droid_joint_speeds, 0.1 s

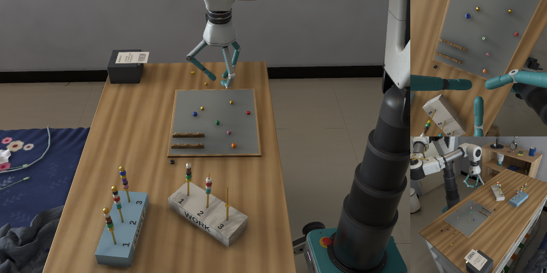R joints 71 54 -77 133 80 -96 -88, 441 -179 1010, 0 0 -100, -97 26 0, 23, tips 0 -18 168, 15 9 168, -16 10 168. Torso joints 460. Base. Camera 552 836 1729, -4 -75 -66, -100 9 -4

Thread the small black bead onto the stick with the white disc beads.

[-0.15, 0.59, 0.06, 0.11, -0.03, 0.19, -0.46, 0.87, 0.000, 0.000, 0.000, 0.000, 0.000, 0.000, 0.000, 0.000, 0.000, 0.000, 0.000, 0.000, 0.00]
